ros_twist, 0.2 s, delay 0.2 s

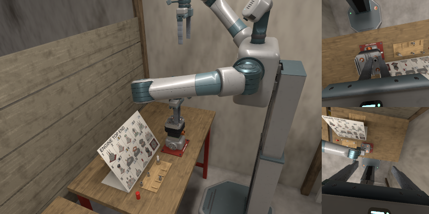R 438 -61 705, 0 0 -100, 0 -100 0, 128. L 436 100 241, 0 0 -100, 3 100 0, 23. Base. Camera 50 1110 977, 38 -78 -50, -91 -40 -6

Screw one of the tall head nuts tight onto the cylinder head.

right_twist: {linear: {x: 0.000, y: 0.000, z: 0.000}, angular: {x: 0.00, y: 0.00, z: 0.00}}
right_gripper: {position: 0.128}
left_twist: {linear: {x: 0.000, y: -0.001, z: -0.001}, angular: {x: 0.01, y: 0.01, z: 2.03}}
left_gripper: {position: 0.023}
cmd_vel: {linear: {x: 0.000, y: 0.000}, angular: {z: 0.00}}
